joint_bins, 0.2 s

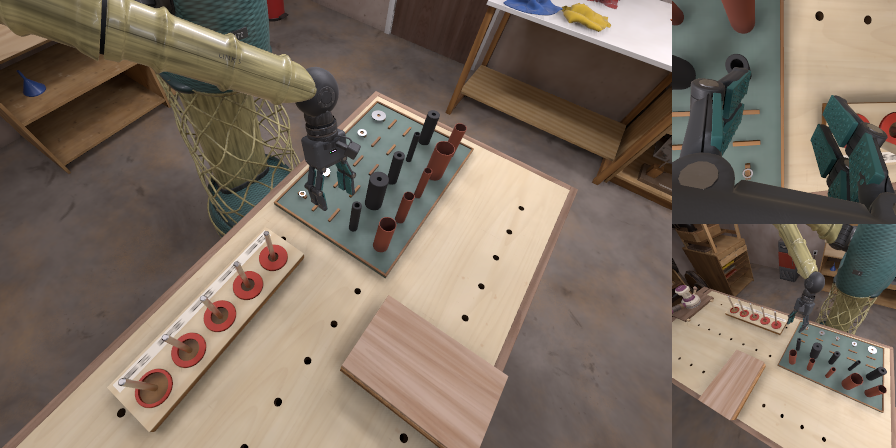R joints 124 29 50 115 -95 -59 -97, 732 -85 1079, 36 -7 -93, -1 -100 7, 69. Torso joints 739. Base. Camera 1072 -382 1697, -37 35 -86, 63 78 4

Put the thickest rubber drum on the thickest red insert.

117 114 140 110 157 124 97 156 129 128 128 128
